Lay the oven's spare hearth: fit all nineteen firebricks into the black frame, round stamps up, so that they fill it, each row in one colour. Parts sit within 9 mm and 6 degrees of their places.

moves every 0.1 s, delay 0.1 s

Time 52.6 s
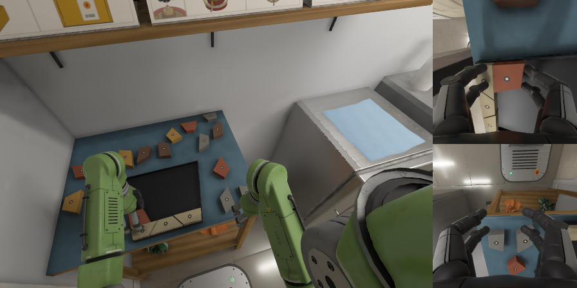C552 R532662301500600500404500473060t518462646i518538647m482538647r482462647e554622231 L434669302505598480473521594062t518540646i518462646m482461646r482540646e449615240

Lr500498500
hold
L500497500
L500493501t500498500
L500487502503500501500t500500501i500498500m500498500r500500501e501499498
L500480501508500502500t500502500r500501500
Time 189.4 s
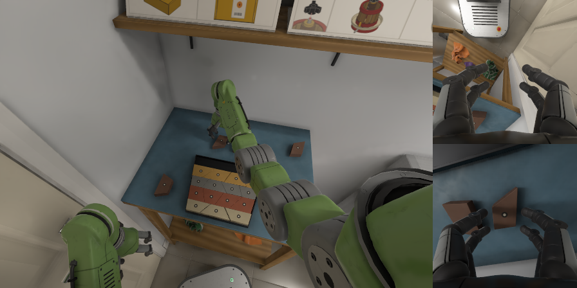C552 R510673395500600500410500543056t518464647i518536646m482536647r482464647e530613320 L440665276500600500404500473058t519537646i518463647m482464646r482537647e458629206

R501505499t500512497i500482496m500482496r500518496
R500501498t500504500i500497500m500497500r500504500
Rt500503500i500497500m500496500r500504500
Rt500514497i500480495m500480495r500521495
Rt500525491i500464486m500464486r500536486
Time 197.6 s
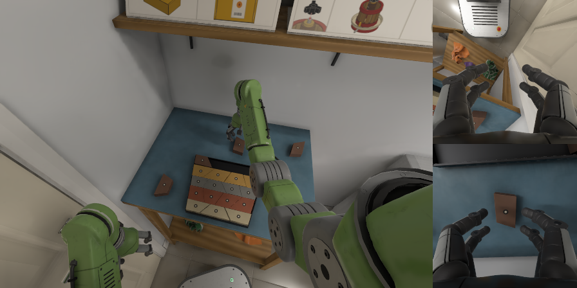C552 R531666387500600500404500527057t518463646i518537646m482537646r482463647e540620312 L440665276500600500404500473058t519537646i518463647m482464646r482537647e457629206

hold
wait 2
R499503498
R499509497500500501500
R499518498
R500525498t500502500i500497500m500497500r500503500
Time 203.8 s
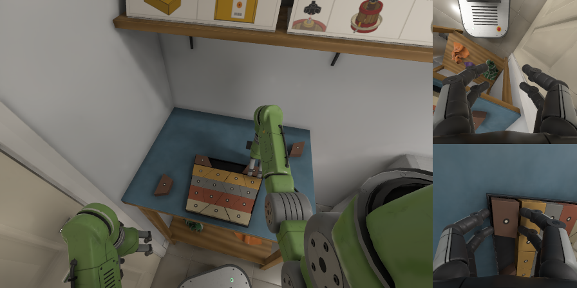C552 R543674352495597478475478406052t519466646i518534646m482533646r482470646e547621289 L440666276500600500404500473058t519537646i518463647m482464646r482537647e457629206

Rr500491501
R500499499m500501500r500498500
R500495499r500501500
R500489499502500500500t500498500i500502500r500501500
R500481498506500499500m500501500e500493488
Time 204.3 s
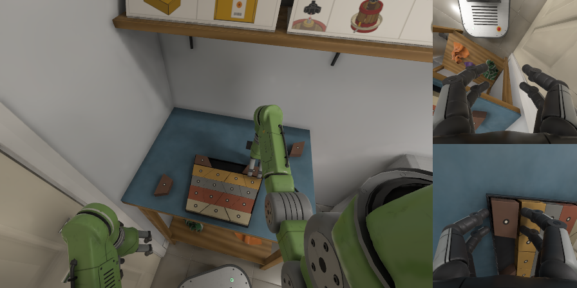C552 R543673352495597478475477406053t519465646i518535646m482535646r482463647e547620289 L440666276500600500404500473058t519537646i518463647m482464646r482537647e457629206

R502477498511502498500e499494480 Le500500500
R508482502513508496500
R516491506513516496500
R529496515508527497500
R540497522503538498500
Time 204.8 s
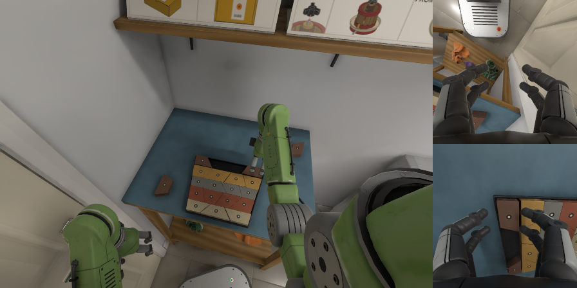C552 R547666354499600497463497407057t519464646i518536646m482536646r482463647e547622281 L440666276501600500404501473058t519537646i518463647m482464646r482537647e457630207

R548498527501545499500
R551499527500548500500
R552498527500549500500
R551498527500549499500
R550500526501548499500
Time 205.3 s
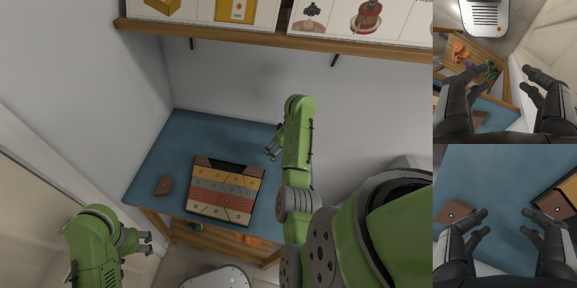C552 R572665367499600499407499463057t519464646i518536646m482536646r482463647e556622295 L440666276501600500404500473058t519537646i518463647m482464646r482537647e457630206

R548501525501546499500
R540501521501539499500
R530501516501530499500
R518501509501517499500
R507499503501507499500
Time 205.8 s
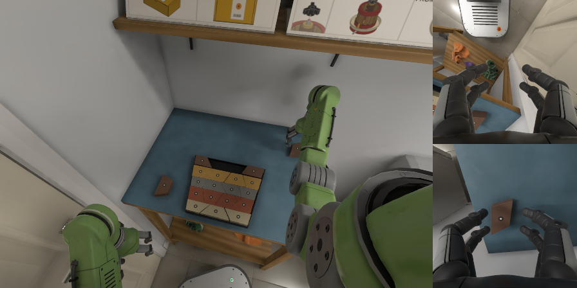C552 R595666379499600499407499537057t519464646i518536646m482536646r482463647e567618309 L440666276500600500404500473058t519537646i518463647m482464646r482537647e457630206

R501499499
R499499498501501500500
hold
hold
hold
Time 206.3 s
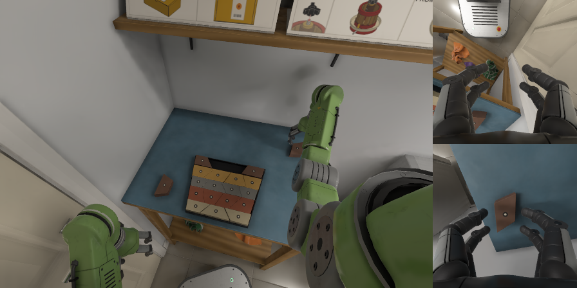C552 R597667381499600500410499544057t519464646i518536646m482536646r482463647e569618310 L440666276500600500404500473058t519537646i518463647m482464646r482537647e457630206

hold
R498498499
hold
R498499499
hold
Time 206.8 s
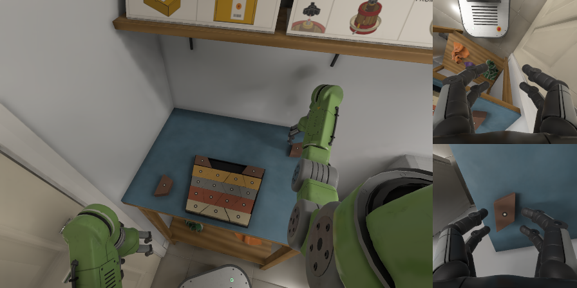C552 R596666381499600500410499544057t519464646i518536646m482536646r482463647e569618310 L440666276500600500404500473058t519537646i518463647m482464646r482537647e457630206

hold
hold
R500503499e500507502
R500508498500500499500e500509501
R500517498
R499523499t500502501i500498501m500498501r500503500
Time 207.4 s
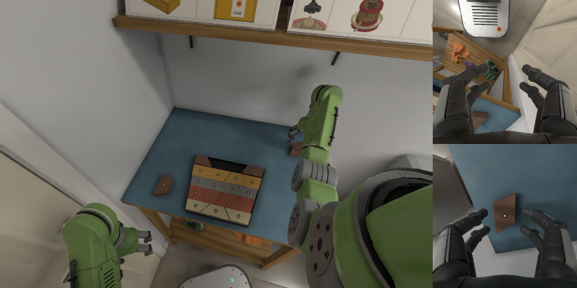C552 R597667381500600500410500544057t519464646i518536646m482536646r482463647e568618310 L440665276500600500404500473058t519537646i518463647m482464646r482537647e457629206

R499521499t500508501i500492501m500492501r500508500
R499512499t500502500i500496500m500496500r500504500
R500505499t500513497i500481496m500481496r500518496
Rt500501500i500496500m500496500r500504500
Rt500505500i500493499m500492499r500508499
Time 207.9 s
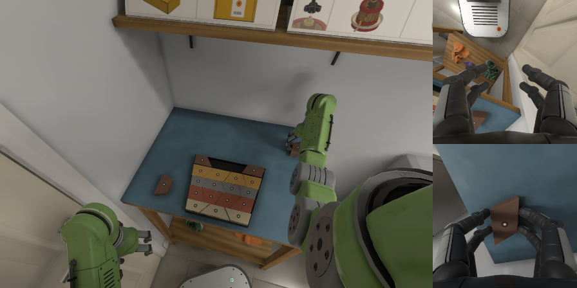C552 R596676381500600500410500544045t519469646i518530646m482530646r482470646e568621309 L440665276500600500404500473058t519537646i518463647m482464646r482537647e457629206

Rt500516496i500477493m500476493r500524493
Rt500527490i500462484m500462484r500538484
Rt500527489i500462483m500461482r500538483
Rt500524491i500464485m500464485r500535486
Rt500523492i500466486m500466486r500533487
R499498498t500522493i500468488m500467488r500532488
R499495498t500521493m500468488r500531488
R499489499i500469488
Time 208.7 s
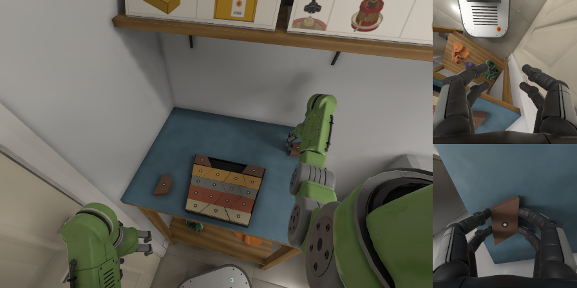C552 R597676380500600500410500544042t519471646i518529646m482529646r482471646e568621309 L440665276500600500404500473058t519537646i518463647m482464646r482537647e457629206

R499479499m500469488r500530489
R499472499500499500500
R496475498500498500500
R491483497500495500500
R479491495499488500500
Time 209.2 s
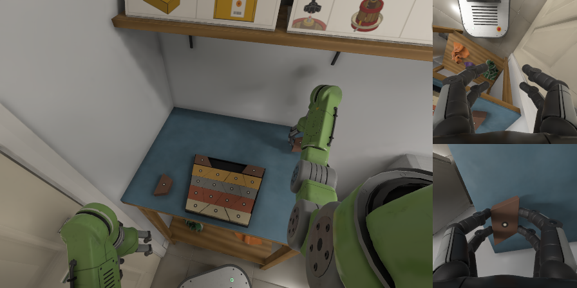C552 R595666380500600501409500542042t519471646i518529646m482529646r482471646e568619310 L440665276500600500404500473058t519537646i518463647m482464646r482537647e457629206

R465494492499481500500
R451496489500474500500
R443497486500468500500
R439497485500466500500
R438498485500465500500
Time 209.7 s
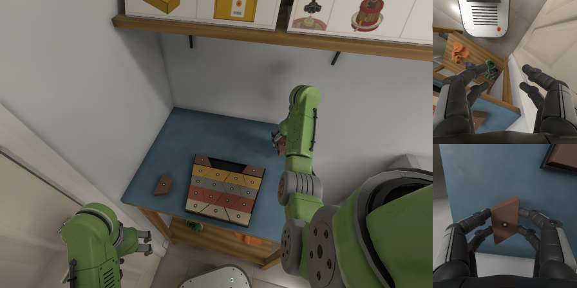C552 R573664375501600500400501499042t519471646i518529646m482529646r482471646e558622303 L440665276500600500404500473058t519537646i518463647m482464646r482537647e457629206

R438499485499465500500
R438500485499465501500
R438500486499465501500
R438501486500465501500
R438501485500465500500
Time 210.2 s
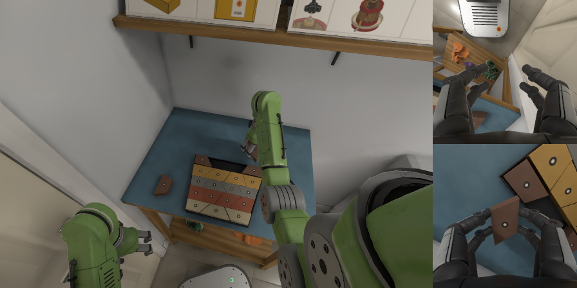C552 R537664368500600500425501433042t519471646i518529646m482529646r482471646e543624294 L440665276500600500404500473058t519537646i518463647m482464646r482537647e457629206

R439501485500466500500
R443501486500468501500
R450503487499472501500
R463502491500479501500
R477500494500487501500e493496499 Le500501500
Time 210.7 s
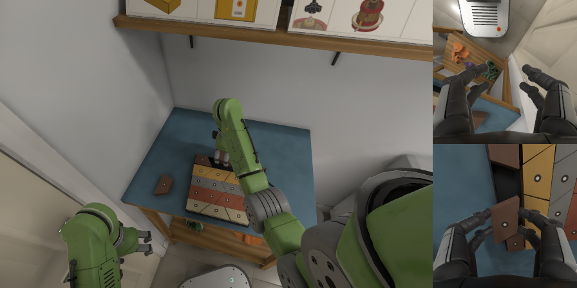C552 R510666362501600500468500405042t519471646i518529646m482529646r482471646e535623292 L440665276500600500404500473058t519537646i518463647m482464646r482537647e458629206

R490499497500494501500e497496499 Le500502500
R497499498
hold
hold
hold
hold
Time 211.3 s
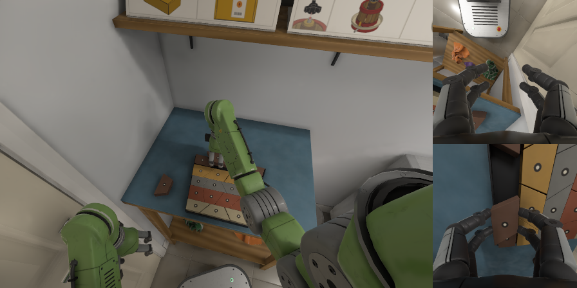C552 R506666361500600500476500403042t519471646i518529646m482529646r482471646e533623291 L440665276501600500404500473058t519537646i518463647m482464646r482537647e457630206

hold
R502499499
hold
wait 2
R501501499
R501503500500499500500
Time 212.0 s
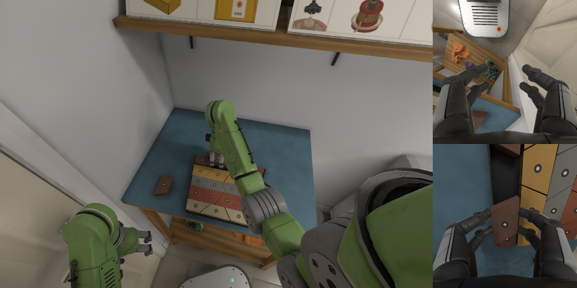C552 R506666361500600500476500403042t519471646i518529646m482529646r482471646e533623291 L440665276500600500404500473058t519537646i518463647m482464646r482537647e457630206

R501507501497499501500
R502509502494500502500
R502507503490500503500
R502503504487500503500
R501500502488500503500
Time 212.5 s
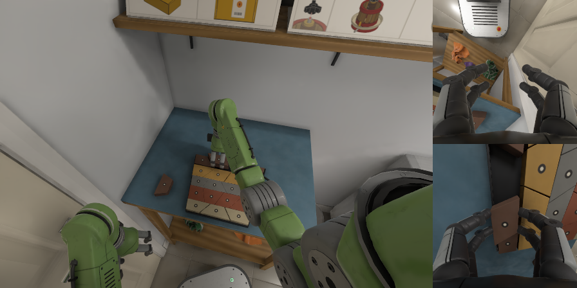C552 R507671362496599486477485404042t519471646i518529646m482529646r482471646e533620299 L440665276500600500404500473058t519537646i518463647m482464646r482537647e457630206

R500499499492500502500
R500500497
R500503497t500515495i500476492m500476492r500523493
R500506496t500505499i500492498m500491498r500508498
R499506497t500499500i500501500m500501500r500499500
